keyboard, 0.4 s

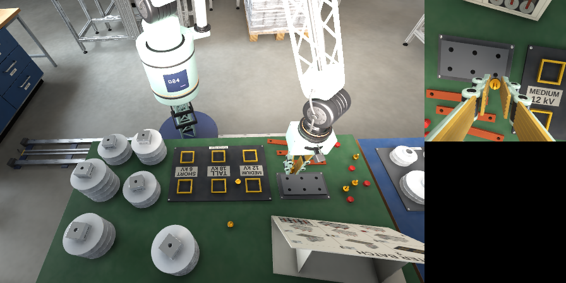R 271 752 386, 0 100 0, -100 0 1, 21. Base. Camera 852, -5 82 57, 100 6 0

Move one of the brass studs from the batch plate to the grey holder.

> f41 s1 x20
